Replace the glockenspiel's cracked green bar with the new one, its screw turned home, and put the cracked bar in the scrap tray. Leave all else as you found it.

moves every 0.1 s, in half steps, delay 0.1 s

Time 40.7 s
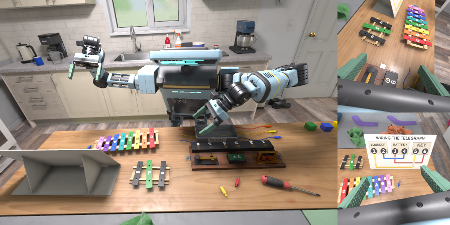C532 R393571440494563422402480491110e380600523 L526615401425566495489495599110e638574432

hold
R500496500 L500496500e502506497
R500484503e500486503 L500484500e506514492
R500470503e500470503 L500468500e507514490
R500456503e501458506 L502456501e504506491
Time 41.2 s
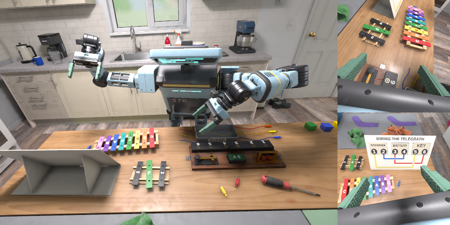C532 R393568441494563422402480491110e380598523 L526613401425566495489495599110e639575431

R500446503e501446508 L500448500e501500491
R500442500e503440510 L500444500497500500500e499494492
R500452497500500500500e501448508 L500450500e499488494
R500454500e503454510 L500454500500500500500e496482495
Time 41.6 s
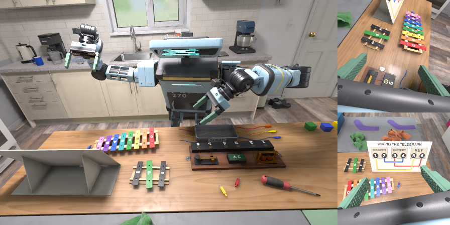C532 R394557441494563422402480491110e381587525 L526601401425566495489496599110e639575429

R500458503497500500500e501460508 L499460502e495484497
R500466500e501464508 L499466502e497486498
R500468500e501464508 L500468500e497486498
R500464500e501458508 L500464500e497484498
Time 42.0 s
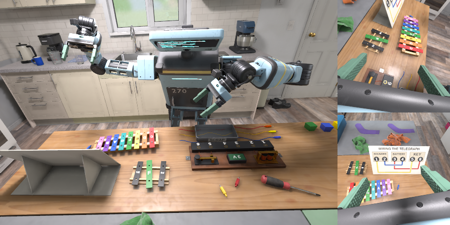C532 R394548441494562422403480491110e381577527 L526593401425566495489496599110e639572429

R500458500e503450510 L498456499e494484498
R498466499e501456508 L500464500e494486498
R498470499e500462507 L501472498e496490499
R500476497501500498500e499468504 L498478499e494496501
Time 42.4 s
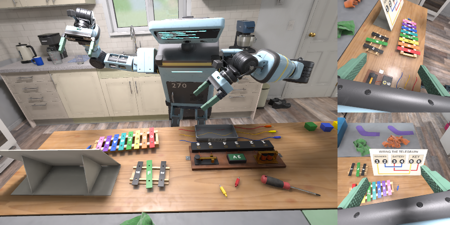C532 R394539441494562422403480491110e382566529 L526584401425566495489496599110e637568428

R501492496503500500500 L498494499503500500500e491512496
R500504497 L500504497e492518494
Le498514496
hold
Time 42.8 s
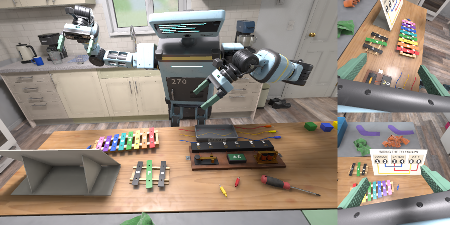C532 R393539440494563422402480491110e382564529 L526584400426567496489494599110e636570428

hold
R500496500 L508502496497502500500
L517512490494504498500
L533522481484512491500
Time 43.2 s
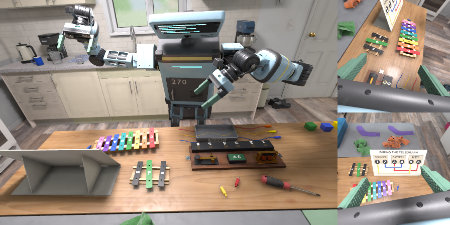C532 R393538440494563422402480491110e382564529 L527584400425567496490496599110e636570428

L546530473474524484460
L553536469460538477460
L557540467451550473460
L559542465449556469461
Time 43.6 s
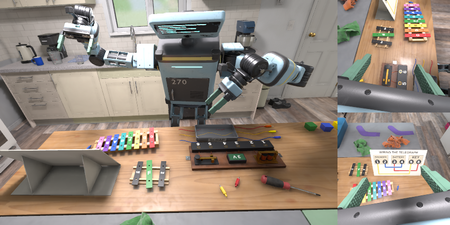C532 R393538440494563422402480491110e382563529 L539592393435576494519523595078e640573430

L560542466449560464500
L560542466452564464500e503494502
L560540466456566465500
L559540465461566465500
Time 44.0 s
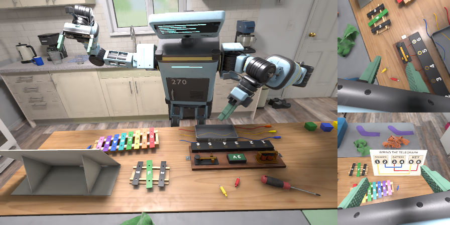C532 R393538440494563422402480491110e382563529 L550600387451587492561541568054e640573431

L557540467464568465500
L557540467466570464500
L559540468472572463500
L559540468476572464500e497496498
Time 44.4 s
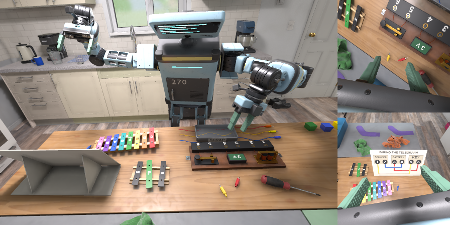C532 R393538440494563422402480491110e382563529 L565610379472595489595529510054e640574430

L557540467479572463500e497494498
L559540465483574461500
L557540467487576459500
L559540468492578460500
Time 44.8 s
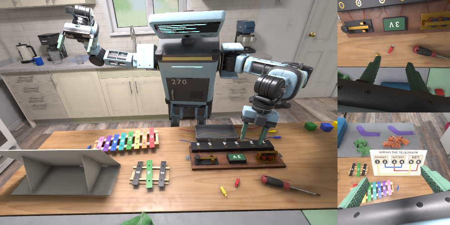C532 R393538440494563422402480491110e382563529 L576618372490599487592504461054e639574430

L559540468496578461500
L559542468500576461500e490498493
L556542469504574459500
L556540469509574460500
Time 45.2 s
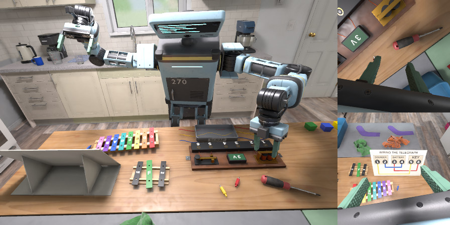C532 R393538440494563422402480491110e382563529 L590628364514598485547480414054e636574428

L555542470513574460500
L556544469516574460500
L555546470519570459500
L550550474520562465500e479506485
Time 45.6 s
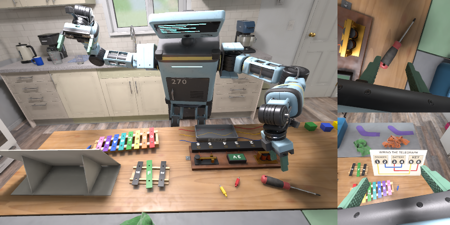C532 R393538440494563422402480491110e382563529 L602638358534593483490486401054e633576426

L542550475518550471500
L531540480511532481500
L520530489507516490500
L508514496
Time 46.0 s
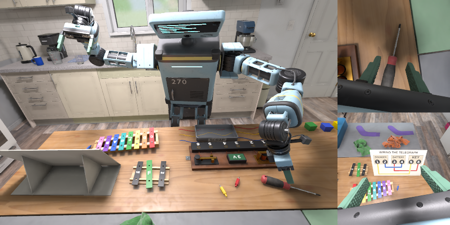C532 R393538440494563422402480491110e382563529 L609647354543588483463500407054e629579424

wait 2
L500500500
hold
L500504500
L499508502
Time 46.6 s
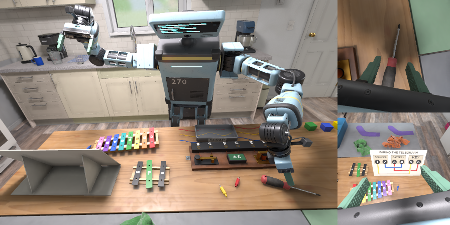C532 R393538440494563422402480491110e382563529 L610647353543588482463500407054e629579424

L497516500
L497524500
L497528500
L498526499500498500500
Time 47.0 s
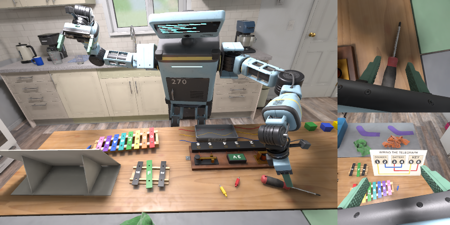C532 R393538440494563422402480491110e382563529 L609651354543588483463500407054e628581423

L498520499
L497514500
hold
L500502500
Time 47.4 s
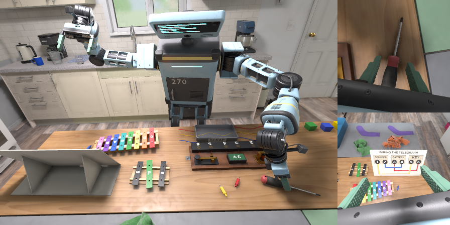C532 R393538440494563422402480491110e382563529 L609655354544588483464500407054e627583423

hold
hold
L500508500
L500516500
L498524499
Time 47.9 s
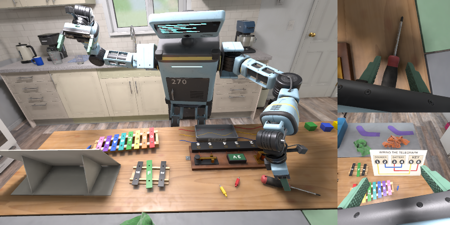C532 R393538440494563422402480491110e382563529 L609656354544588483464500407054e627584423

L500530497
L500526500
L500518500
L500514500
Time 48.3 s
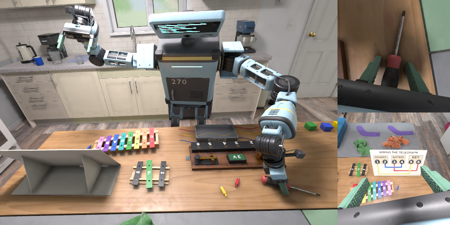C532 R393538441494563422402480491110e382563529 L609661353544588483464500407054e625586423

L500514500500500500460
L500514500500500500460
L500514497499502502460
L500514497499502502466
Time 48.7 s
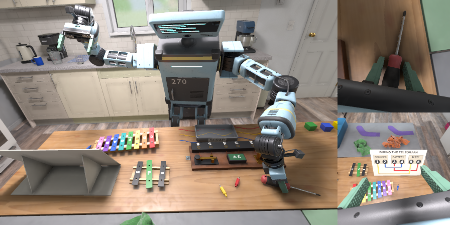C532 R393538441494563422402480491110e382563529 L609661354545588484464501407029e625586422

hold
hold
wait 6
L497502500
L491488506
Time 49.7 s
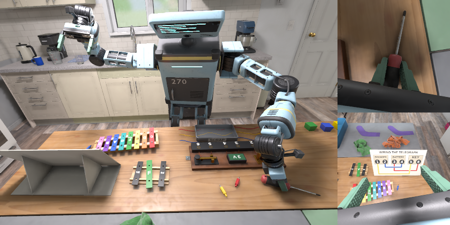C532 R393538441494563422402480491110e382563529 L609661354545588483464501407027e625586423

L477464518
L464440531500498500500e512464501
L450434543500496503500
L439438555501492506500
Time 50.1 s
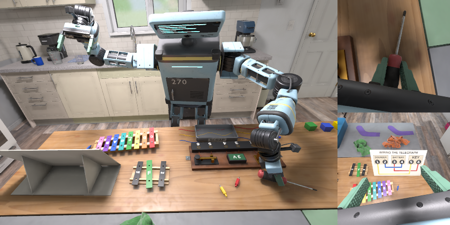C532 R393538440494563422402480491110e382563529 L604654357544588482464500407027e627582423

L430446561500486510500
L425454565501482513500
L423458568501478516500
L420462569502474518500e493488495
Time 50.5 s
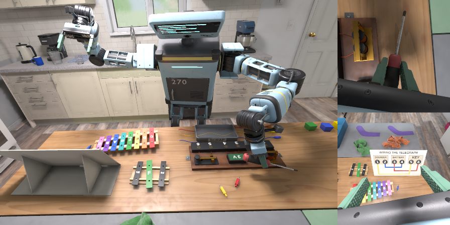C532 R393538440494563422402480491110e382563529 L590642370539591486472497404027e629578423

L420468569501474520500e487490494
L420470569501474520500e486494492
L417470569501474520500
L416474571501474520500
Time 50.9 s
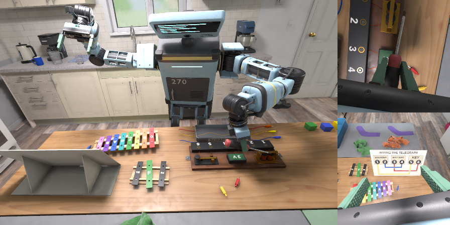C532 R393538440494563422402480491110e382563529 L573634385528596492491494401027e627576422

L415472570501474520500
L416476571501474520500
L416476571501474520500e468498487
L417478569501474520500e466496486
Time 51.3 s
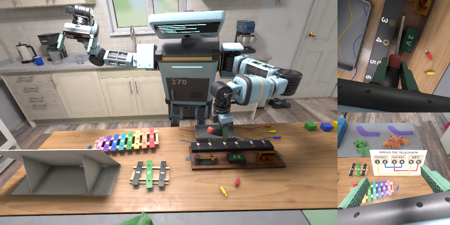C532 R393538440494563422402480491110e382563529 L552628402513599496514494401027e620576419

L417478566499474519500
L422482565500476517500
L427482559500478517500
L436486553501480516500
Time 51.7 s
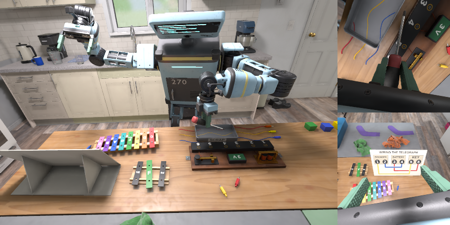C532 R393538440494563422402480491110e382563529 L537624414502600496531496405027e613576416

L454490538501486513500
L471492524500492507500
L488496511500496503500
hold
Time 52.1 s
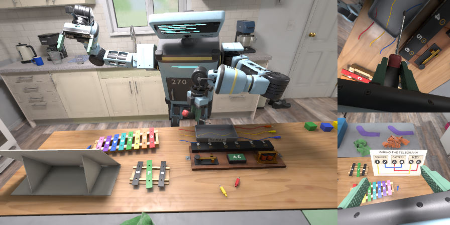C532 R393538440494563422402480491110e382563529 L526622423493600496542500409027e606577415

hold
hold
R500502500
R500506497501502496500
R499512494501502491500
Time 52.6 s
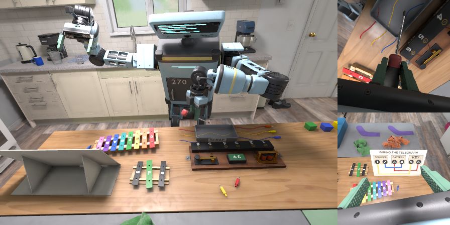C532 R393538440494563422402480491110e382564529 L526621424493600497542500409027e605577414

R499520492501502484500
R501530488504504476500
R501538484506506470500
R505544479508506464500
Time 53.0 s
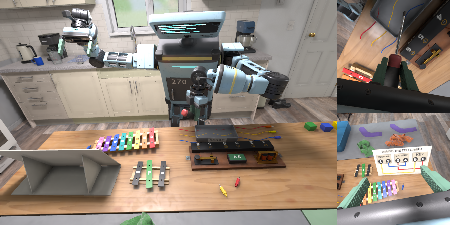C532 R393543439500564424401492493110e381567528 L526621424493600497542500409027e605577414

R508552474509506460500e496538475
R515558472512508455500e497542469
R524560466514508452500e499544463
R532566461520506448500e501546464
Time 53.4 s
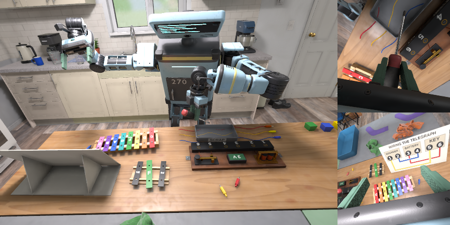C532 R396553433516567428402522499110e381574524 L526621424493600497542500409027e606577415

R544568458524506446500e503546453
R555566456526506445500e507546449
R568564452531504446500e509542445
R578562452535502446500e514542439
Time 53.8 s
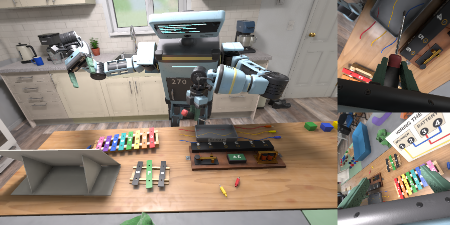C532 R407570423543567440422562512110e382586511 L526621424493600497542500409027e605577415

R589558453538502449500e517540434
R600552455542500454500e521534429
R611548461547498457500e526528425
R615540466549496461500e530522423
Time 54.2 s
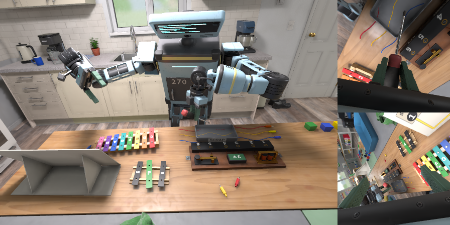C532 R427582413567562459449579535110e386594495 L526621424493600497542500409027e605577414

R618536471551496470500e533516425
R621534477553494476500e536510425
R622528486553494481500e537502426
R618526492551494487500e538498432
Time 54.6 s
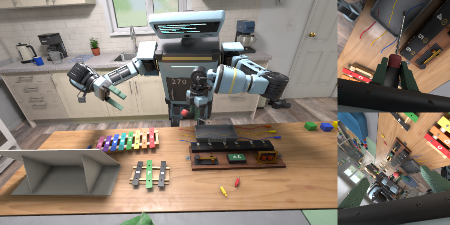C532 R450589407580557482463571559110e392596483 L526621424493600497542500409027e605577415

R610522499549494496500e540494436
R604520505547494499500e541488438
R597520507544496504500e539486444
R588520510541496507500e540484450
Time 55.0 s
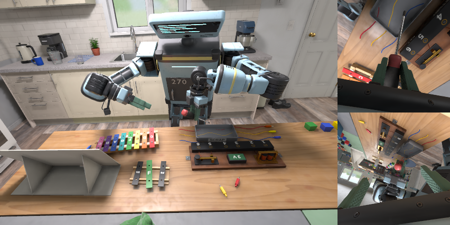C532 R475594407584554507463547580110e401595468 L526621424493600497542500409027e605577415

R578518514538498509500e538484456
R567516516532498510500e534484463
R556518515528498512500e530484467
R545514512524500512500e527484472
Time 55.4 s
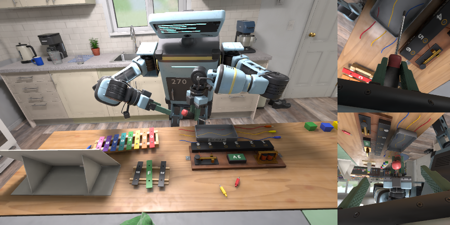C532 R494599410579555526459517589110e411590456 L526622424493600497542500409027e605577415

R536512511518500510500e521486478
R528510510513500509500e516490484
R520506507510500507500e512492489
R510502502
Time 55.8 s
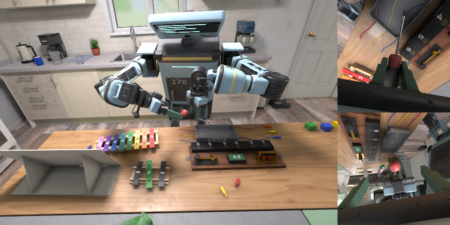C532 R502601412575557534458502591110e415588452 L526621424493600497542500409027e605577415

R503502502502500501500
hold
R500500500
hold
